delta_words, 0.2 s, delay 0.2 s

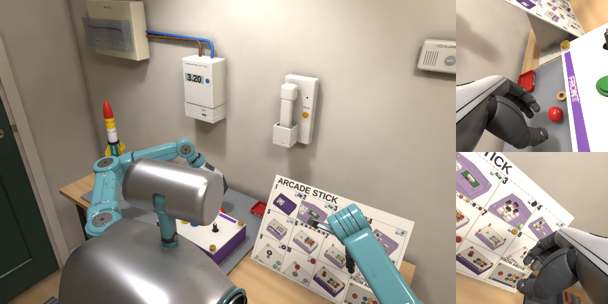R 318 639 604, 0 100 0, 80 -1 61, 25, tips 15 27 124, 24 67 126, 6 67 125. L -63 742 1064, 0 100 0, -100 0 10, 28, tips 15 -25 125, 24 -68 125, 6 -68 126. Base. Camera 842, 0 46 89, 100 1 0

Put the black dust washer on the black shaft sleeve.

R right 0 close 1t500500500i500500500m500500500 L left 4 down 34 away 80 ccw 6 open 4t500502500i500499500m500499500
